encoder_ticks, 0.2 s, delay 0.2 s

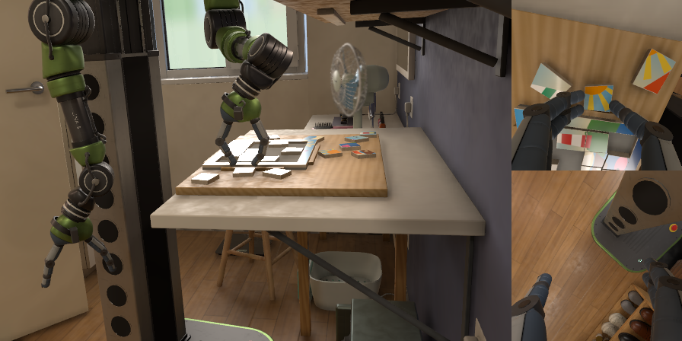R joints -8 -30 41 -25 -49 -19, -105 -266 669, -8 11 -99, 67 74 3, 126, tips 0 -75 146, 12 74 147, -12 74 147. L joints -51 4 81 36 -103 66, 264 -106 915, 0 0 -100, -98 -21 0, 35, tips 0 26 146, 12 -25 147, -12 -25 147. Torso joints 837. Base. Camera 669 -1126 1166, -34 91 -25, 94 33 -5
1960,1711,2515,1758,1489,1827,126,0,-75,146,12,74,147,-12,74,147,1466,2094,2965,2454,880,2794,35,0,26,146,12,-25,147,-12,-25,147,837,0,0,2048

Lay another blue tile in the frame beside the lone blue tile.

1960,1711,2515,1758,1489,1827,126,0,-75,146,12,74,147,-12,74,147,1465,2092,2952,2450,898,2782,35,0,27,146,12,-26,147,-12,-26,147,837,0,0,2048
